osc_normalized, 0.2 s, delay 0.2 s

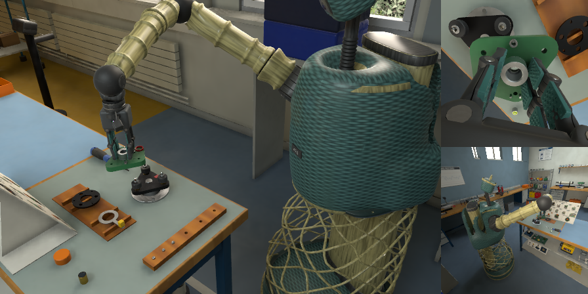R 732 -140 156, 0 0 -100, 94 -35 0, 33. Base. Camera 791 950 805, -28 -80 -53, -94 35 -3

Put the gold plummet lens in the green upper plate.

[-0.162, 0.088, -0.035, -0.002, -0.004, 0.023, 1.00, 0.000, 0.000, 0.000]
